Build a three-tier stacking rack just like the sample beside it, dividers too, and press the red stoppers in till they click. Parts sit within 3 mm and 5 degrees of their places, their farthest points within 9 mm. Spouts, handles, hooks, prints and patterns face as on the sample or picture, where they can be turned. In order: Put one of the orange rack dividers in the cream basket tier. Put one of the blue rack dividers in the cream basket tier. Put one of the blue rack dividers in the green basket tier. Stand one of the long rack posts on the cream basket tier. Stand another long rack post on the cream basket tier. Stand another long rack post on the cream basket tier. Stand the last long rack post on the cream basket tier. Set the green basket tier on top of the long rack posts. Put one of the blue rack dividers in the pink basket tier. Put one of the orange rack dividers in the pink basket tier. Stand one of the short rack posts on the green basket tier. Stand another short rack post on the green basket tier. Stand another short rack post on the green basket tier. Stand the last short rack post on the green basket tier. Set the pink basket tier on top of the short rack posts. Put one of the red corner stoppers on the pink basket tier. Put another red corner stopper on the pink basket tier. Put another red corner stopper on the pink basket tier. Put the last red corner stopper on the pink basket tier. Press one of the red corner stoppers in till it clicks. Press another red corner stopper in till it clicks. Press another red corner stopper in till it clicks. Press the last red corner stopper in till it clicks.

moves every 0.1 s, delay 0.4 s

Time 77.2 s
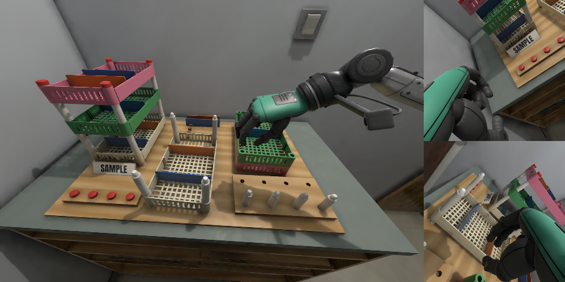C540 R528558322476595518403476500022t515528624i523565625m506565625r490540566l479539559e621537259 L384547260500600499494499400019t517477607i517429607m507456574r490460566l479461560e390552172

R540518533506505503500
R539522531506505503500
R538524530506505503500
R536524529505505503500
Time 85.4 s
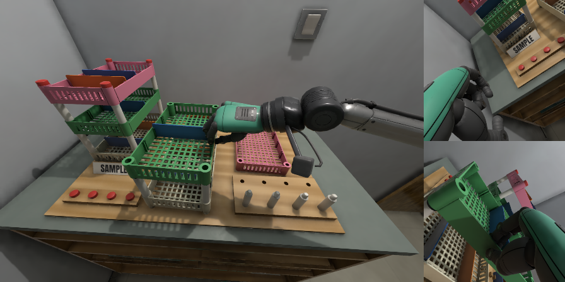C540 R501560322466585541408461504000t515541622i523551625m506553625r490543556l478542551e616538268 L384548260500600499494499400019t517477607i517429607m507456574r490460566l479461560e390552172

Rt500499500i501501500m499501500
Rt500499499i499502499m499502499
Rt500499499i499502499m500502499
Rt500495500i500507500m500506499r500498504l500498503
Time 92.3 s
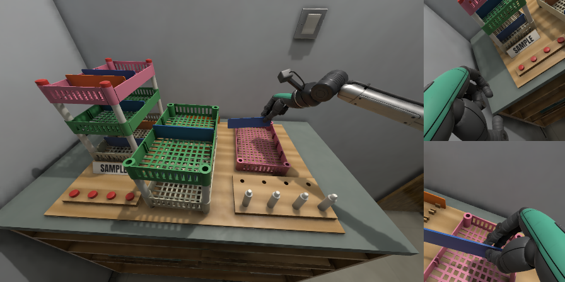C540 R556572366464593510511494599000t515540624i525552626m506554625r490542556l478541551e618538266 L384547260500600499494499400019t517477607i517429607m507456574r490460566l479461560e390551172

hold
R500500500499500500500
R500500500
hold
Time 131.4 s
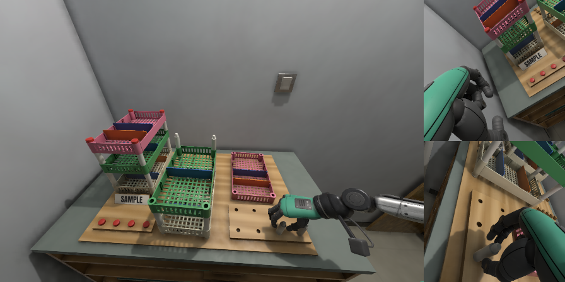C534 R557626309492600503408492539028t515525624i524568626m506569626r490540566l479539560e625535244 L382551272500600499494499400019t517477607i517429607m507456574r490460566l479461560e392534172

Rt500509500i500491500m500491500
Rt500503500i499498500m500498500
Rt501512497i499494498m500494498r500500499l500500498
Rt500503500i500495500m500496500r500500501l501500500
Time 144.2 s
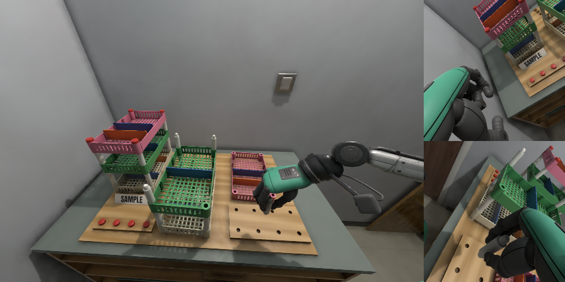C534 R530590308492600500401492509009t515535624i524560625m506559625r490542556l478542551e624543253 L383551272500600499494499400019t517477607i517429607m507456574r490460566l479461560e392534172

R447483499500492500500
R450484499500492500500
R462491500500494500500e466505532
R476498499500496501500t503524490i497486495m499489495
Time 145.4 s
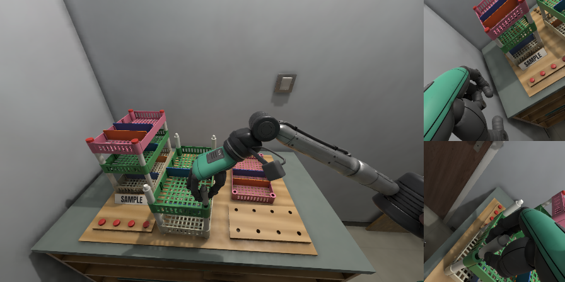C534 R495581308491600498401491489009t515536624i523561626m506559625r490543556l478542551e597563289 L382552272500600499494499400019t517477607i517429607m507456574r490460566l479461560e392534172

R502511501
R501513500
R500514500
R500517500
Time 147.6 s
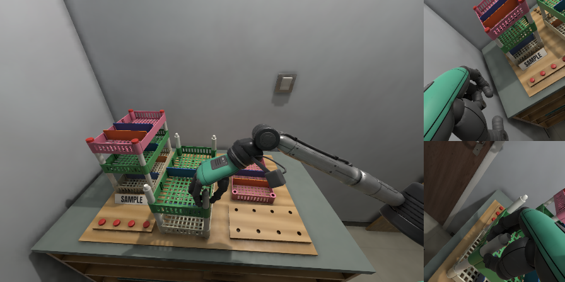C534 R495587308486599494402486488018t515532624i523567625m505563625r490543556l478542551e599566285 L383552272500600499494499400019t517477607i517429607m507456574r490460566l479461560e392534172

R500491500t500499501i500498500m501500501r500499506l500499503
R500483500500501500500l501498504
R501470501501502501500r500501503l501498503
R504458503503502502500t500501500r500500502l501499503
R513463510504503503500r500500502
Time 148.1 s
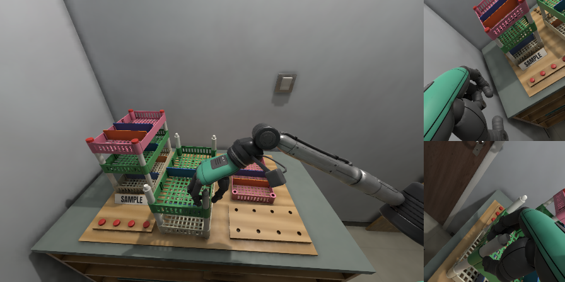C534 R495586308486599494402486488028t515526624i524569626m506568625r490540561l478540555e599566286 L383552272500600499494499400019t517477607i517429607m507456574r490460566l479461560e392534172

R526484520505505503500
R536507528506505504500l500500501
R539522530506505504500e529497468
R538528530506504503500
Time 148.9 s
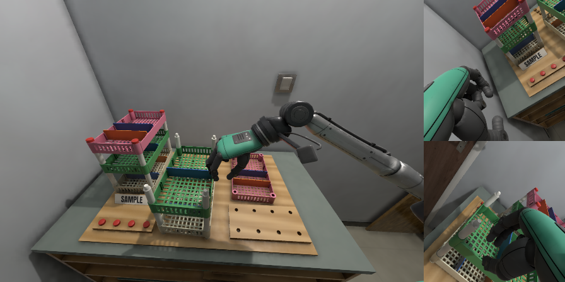C534 R512577322479597508402479496022t515529625i523565626m506565626r490540566l479539559e610560276 L382551272500600499494499400019t517477607i517429607m507456574r490460566l479461560e392534172

R537530530506504503500
R537530530506504503500
R537530530506504503500
R536530529506505503500
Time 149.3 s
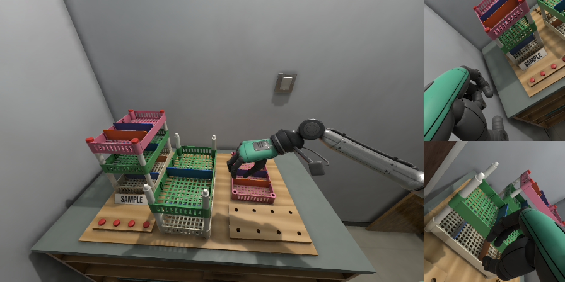C534 R525588332476596515403475500022t515529625i523565626m506565626r490540566l479539559e616559266 L383551272500600499494499400019t517477607i517429607m507456574r490460566l479461560e393534172

R536530529505505503500
R536530529505505503500e496511501
R537530529506504503500e494513503
R536530530506504503500
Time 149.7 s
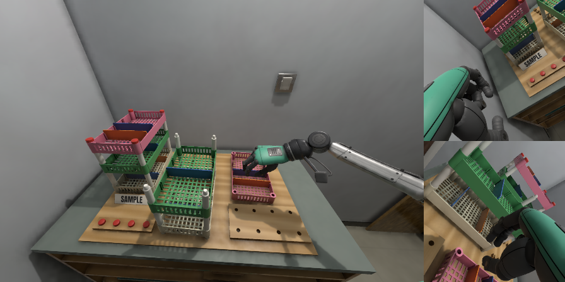C534 R540600344472593524405470504022t515529625i523565626m506565626r490540566l479539559e617561262 L383551272500600499494499400019t517477607i517429607m507456574r490460566l479461560e392534172

R536529529506505503500
R531526525505504502500
R525520519504503501500
R515512513503502501500
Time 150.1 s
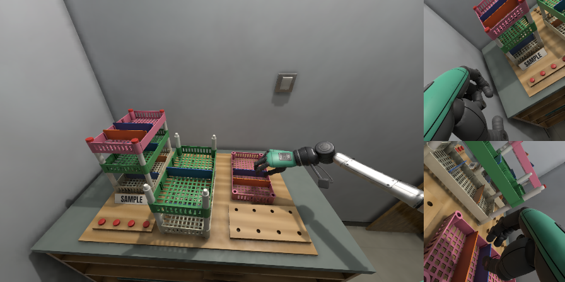C534 R555612356469589533406465507022t515529625i523565626m506565626r490540566l479539559e615567263 L383551272500600499494499400019t517477607i517429607m507456574r490460566l479461560e392534172

hold
hold
hold
hold
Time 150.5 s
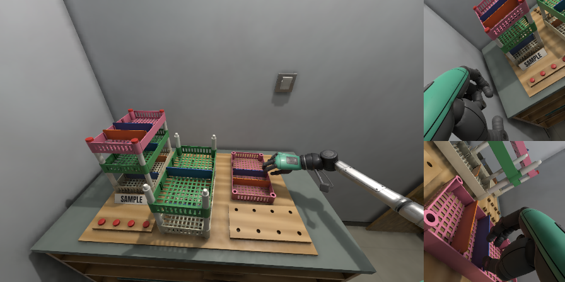C534 R566622366468586540408462509022t515529625i523565626m506565626r490540566l479539559e610573267 L382551272500600499494499400019t517477607i517429607m507456574r490460566l479461560e392534172

R501506499499501500500
R501513499
R500518499
R500519499
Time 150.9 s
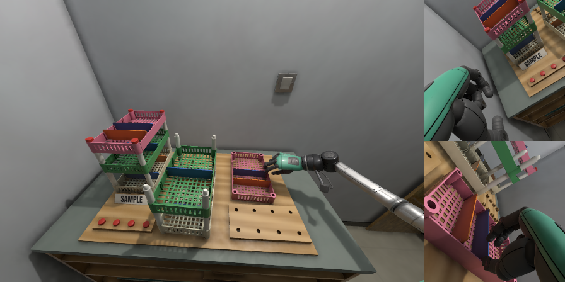C534 R567623366468586541408461510022t515529625i523565626m506565626r490540566l479539559e610573267 L383551272500600499494499400019t517477607i517429607m507456574r490460566l479461560e392534172

R500518499
R500516499
R500509500
hold
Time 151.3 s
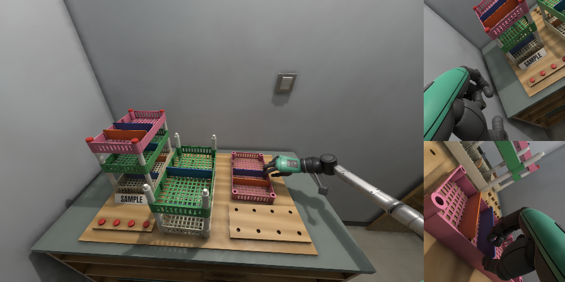C534 R567628366468586540409461511022t515529625i523565626m506565626r490540566l479539559e608576267 L383551272500600499494499400019t517477607i517429607m507456574r490460566l479461560e392534172

hold
Rt500503500i500496500m500497500
Rt500505500i500494500m500494500
Rt500505500i500494500
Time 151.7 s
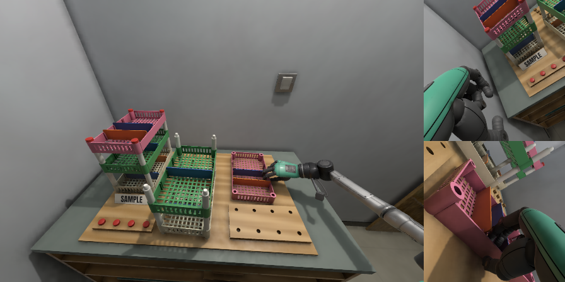C534 R567633366468586540409461511022t515529625i523565626m506565626r490540566l479539559e606578268 L383551272500600499494499400019t517477607i517429607m507456574r490460566l479461560e392534172

Rt500505500i500494500m500494500
Rt500505500i500494500m500494500
Rt500505500i500494500m500494500
Rt500505500i500494500m500494500
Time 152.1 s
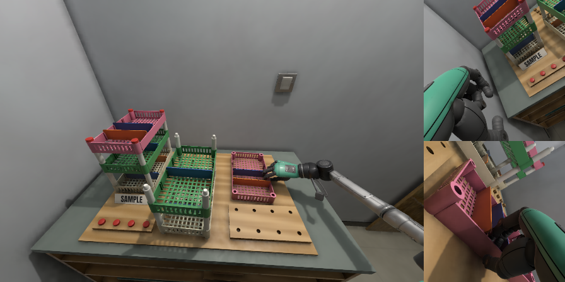C534 R567633366468586540408461511012t515533625i524560626m506560626r490540566l479539559e606578268 L383551272500600499494499400019t517477607i517429607m507456574r490460566l479461560e392534172

Rt501511496i499494497m499495497
Rt504532484i496485492m498485490r500500498l500501498
Rt508548466i494476485m498476482r500500497l501500497
R500498500t509550461i494474484m496473481l501501497
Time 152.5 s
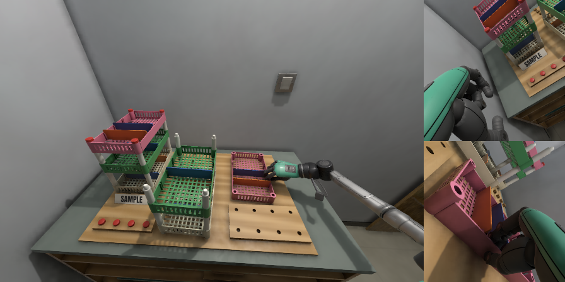C534 R567633366468586540408461511002t515537625i524553626m507554627r490540566l479539559e606578268 L383551272500600499494499400019t517477607i517429607m507456574r490460566l479461560e392534172

R500488500i494472483m494472481r500500497l501501497
R499476500t510548463m496471480r500500497e510487497
R495461498i493472483m497471479l500500498
R491450495r500500497l500500498
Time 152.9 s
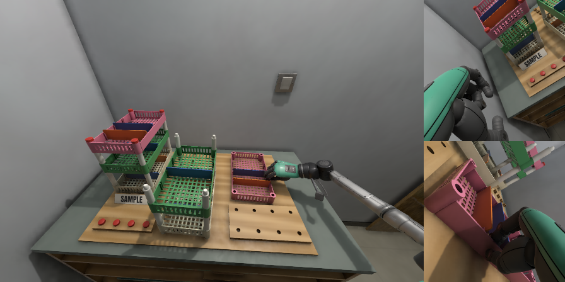C534 R567633366469586540408462511000t514542623i523552625m507554625r490540563l479539556e606578267 L383551272500600499494499400019t517477607i517429607m507456574r490460566l479461560e392534172

R487444494
R486443493m497470478r500501497l500501498
R486443493e513476495
R486443493e511476497
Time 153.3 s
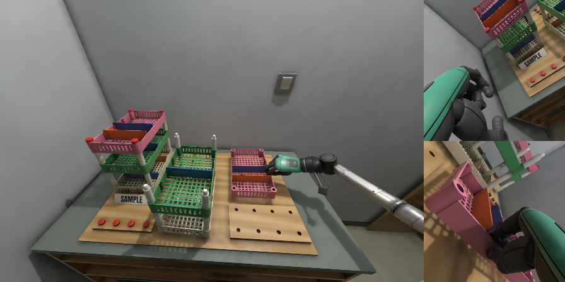C534 R565617365469586540408462511000t514542623i523552625m506554626r490540560l479540554e611571265 L382551272500600499494499400019t517477607i517429607m507456574r490460566l479461560e392534172

R485444493r500501498l500501499e508479499
R485444493e505482501
R486444493e503484503
R486444493e501486506
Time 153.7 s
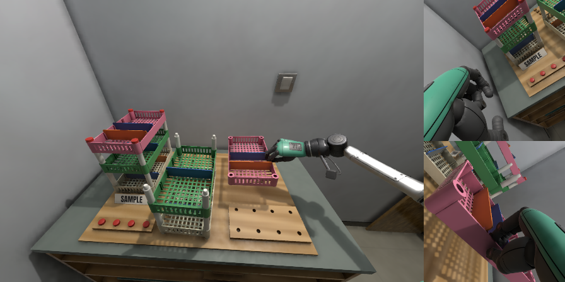C534 R560597363469586540408462511000t514542623i523552625m506554626r490541557l479541552e617562263 L383551272500600499494499400019t517477607i517429607m507456574r490460566l479461560e392534172

R486444494e499489508
R485444493e498491509
R480447491e496492512
R473454487e495494513
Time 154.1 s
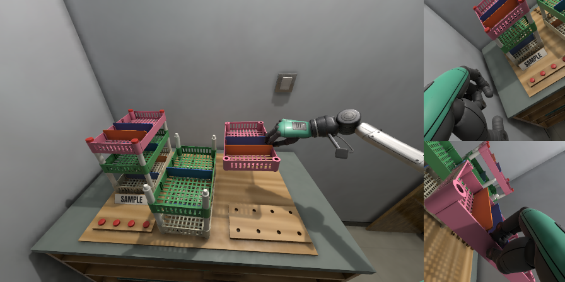C534 R553571360469586540408462511000t514542623i523552625m506554626r490542556l478542551e619555264 L383551272500600499494499400019t517477607i517429607m507456574r490460566l479461560e392534172

R463469482e495496511
R455487478e497499506
R450503475e496502506
R450512475t511547464m497470477r499501500e496504505
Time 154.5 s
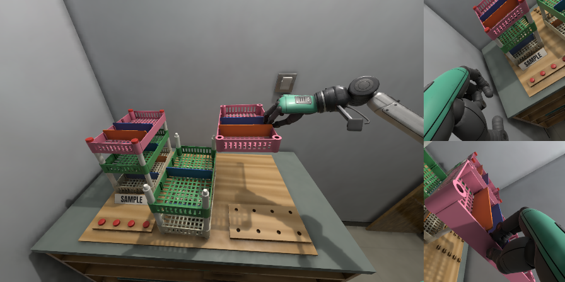C534 R546553357469586540408462511000t514542623i523552625m506554626r490542556l478542551e617552268 L382551272500600499494499400019t517477607i517429607m507456574r490460566l479461560e392534172

R450515475500499501500e494506508
R451515475
R451516475
R453515476
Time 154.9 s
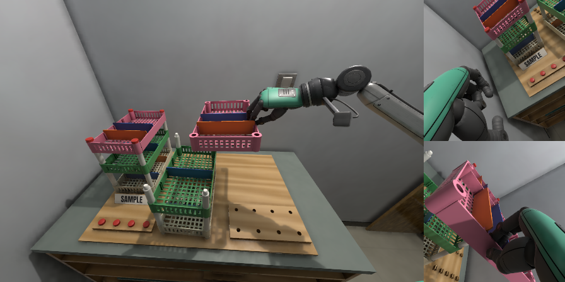C534 R524553347470586540408462511000t514542623i523552625m506554626r490542556l478542551e616552271 L383551272500600499494499400019t517477607i517429607m507456574r490460566l479461560e392534172

R461512480
R472508486
R486504493
R496501497
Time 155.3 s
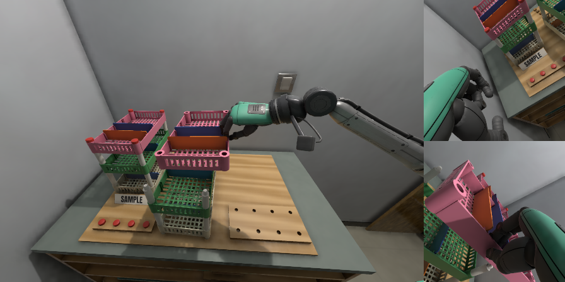C534 R505560337469586540408462511000t514542623i523552625m506554626r490543556l478542551e611556277 L383552272500600499494499400019t517477607i517429607m507456574r490460566l479461560e392534172

Rt511547464m497469476
hold
R500499500
R500502500501500501500
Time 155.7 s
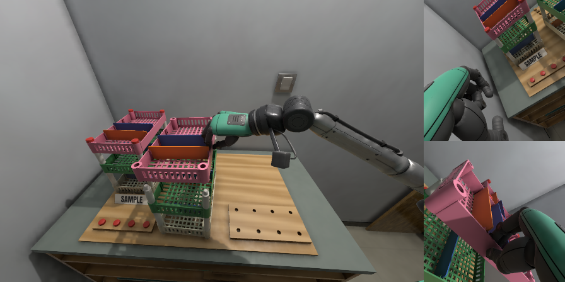C534 R499561334469586540408462511000t515542623i523552625m506554626r490543556l478542551e608558280 L383552272500600499494499400019t517477607i517429607m507456574r490460566l479461560e393534172

R501508499501500502500
R502513498501500502500
R503514498502500502500
R502511498502500502500
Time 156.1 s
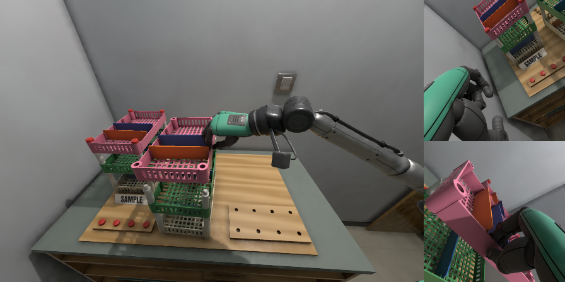C534 R499562334469586540408462511000t515542623i523552625m506554625r490543556l478542551e608558280 L383552272500600499494499400019t517477607i517429607m507456574r490460566l479461560e392534172

hold
R500501500500500501500
hold
R500499500
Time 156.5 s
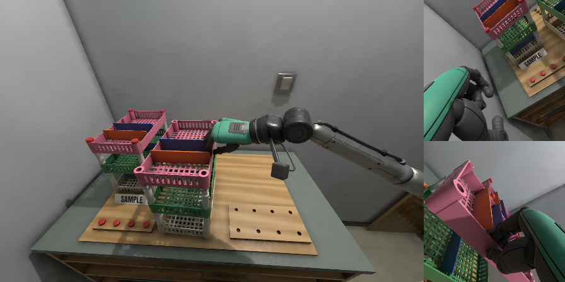C534 R500567334467584542409459510000t515542623i523552625m506554625r490543556l478542551e610560276 L382552272500600499494499400019t517477607i517429607m507456574r490460566l479461560e392534172

hold
R500502499
R500505500499499500500
R500507500
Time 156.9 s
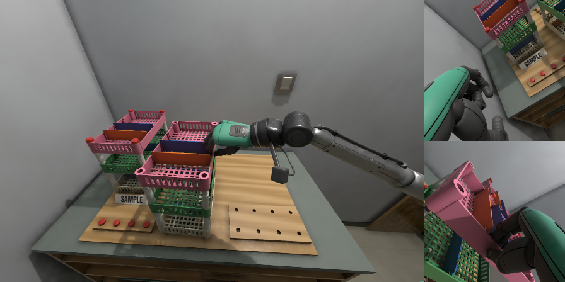C534 R500567334467584542409459510000t515542623i523552625m506554626r490543556l478542551e610560276 L383552272500600499494499400019t517477607i517429607m507456574r490460566l479461560e393534172

R500507500t512547464i493473484m497469475
R500507500
R500506500
R500504500
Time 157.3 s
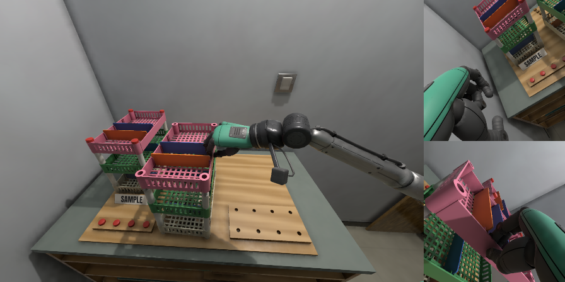C534 R500569334466585541409459509000t515542623i523552625m506554625r490543556l478542551e610560276 L383552272500600499494499400019t517477607i517429607m507456574r490460566l479461560e392534172

hold
hold
hold
R501502500 L502509505
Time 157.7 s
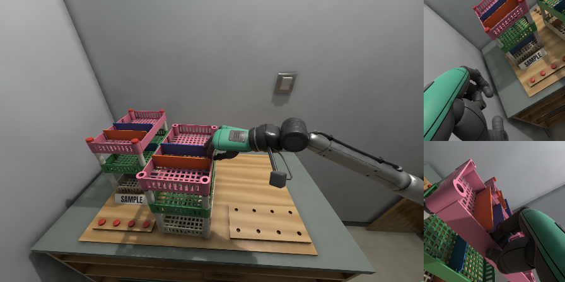C534 R500572334466585541409459509000t515542623i523552625m506554625r490543556l478542551e610561275 L383552272500600499494499400019t517477607i517429607m507456574r490460566l479461560e392534172

R501504500t508538477i495479489m498475483 L504520512
R500504500t503514494i498492497m499491495 L506533520
Rt500499500i500501500m500501500 L508542525
R500498500500500500500t500499500i500501500 L509548527
R500495500t500499500i500502500m500502500 L510549528
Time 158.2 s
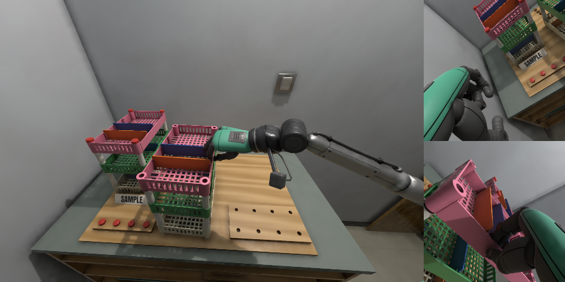C534 R500573334466585541409459509000t515542623i523552625m506554625r490543556l478542551e611561275 L383554273500600499494499400019t517477607i517429607m507456574r490460566l479461560e392534172

R500486500t501499499i500502499m500502499 L510549529
R503478500t501495500i500506500m500505500r500499501l500499501 L510549529
R518478502t501489500i500510500m500509499r500499504l500498504 L509549529501500501500
R536484505t500491501m500507500l500499503 L509549529
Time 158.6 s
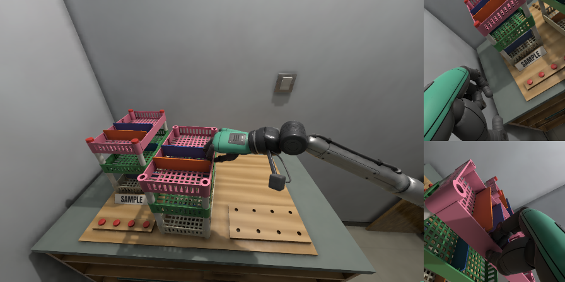C534 R500573334466585541409460509002t514539624i523554626m506556626r490543556l478542551e610561275 L386571283501600499494499400019t517477607i517429607m507456574r490460566l479461560e388531177

R549491507r500499507l501499505 L510549528e479508538
R555496507i500502500l501499504e525474461 L511549528500500501500e479513541
R556499508r500499505l501499504e523470459 L510549529e481516542
R556498509t500498500i500503500m500503500r500500502 L509549530
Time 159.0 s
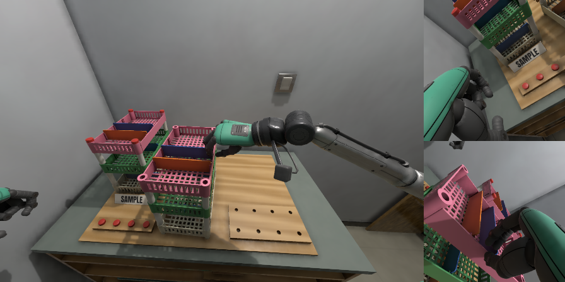C534 R505565334466585541409459509016t515531623i523562625m506563625r490542559l478540554e614557272 L390591294501600499494499400019t517477607i517429607m507456574r490460566l479461560e379530189

R555499508t500492500i500509500m500508500r500500501 L509550529
R553499507t500487500i500514500m500513500 L509547528
R544499506t500483500i500516500m500516500 L507538523
R532499505t500483500i500516500m500516500 L505528516
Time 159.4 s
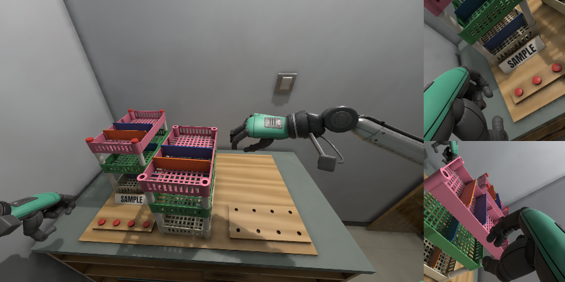C534 R526563337466584541409459509022t515528624i523565625m506565625r490540565l479539559e623545256 L394611305500600498493498400019t517477607i517429607m507456574r490460566l479461560e371536207

R517500502m500511500 L503514509
L501505503
hold
hold
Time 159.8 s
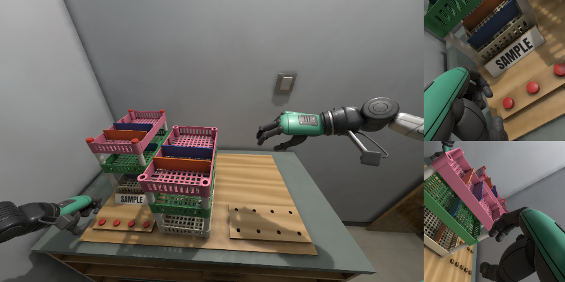C534 R546563339466584541409459509053t515513624i523581625m506581625r490541566l479539559e625535247 L398628315500600498493498400019t517477607i517429607m507456574r490460566l479461560e369542222

hold
L500506501
L501513501501500499500
L501516501
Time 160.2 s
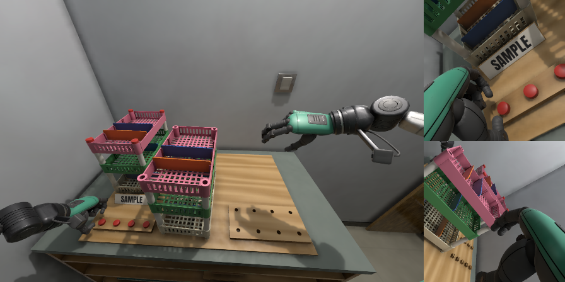C534 R549563340466585541409459509070t515504624i523589625m506589625r490541566l479539559e625534246 L398631317500600499494499400019t517477607i517429607m507456574r490460566l479461560e369542223

L500514500
L500508500
L500503500
hold
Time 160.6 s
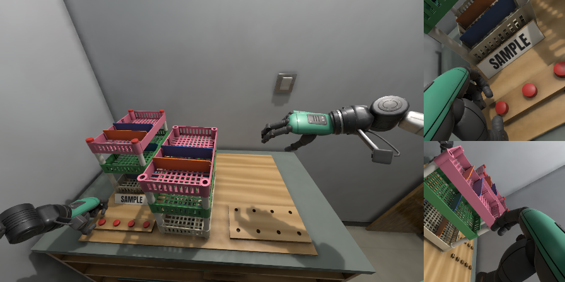C534 R549563340466585541409459509070t515504624i523589625m506589625r490541566l479539559e625534246 L399635317501600499494499400019t517477607i517429607m507456574r490460566l479461560e369544225

Lt500497500i500503500
Lt501495500i501505500
hold
Li500505500
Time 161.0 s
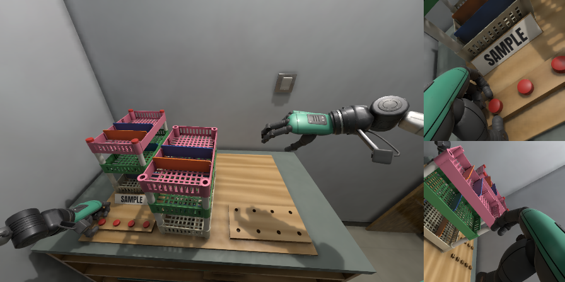C534 R549563340466585541409459509070t515504624i523589625m506589625r490541566l479539559e625534246 L399637317501600499494499400019t517477607i517429607m507456574r490460566l479461560e369544226

Li500505501
Lt500499500
Lt500497500i501505500
Lt499500499i500502499
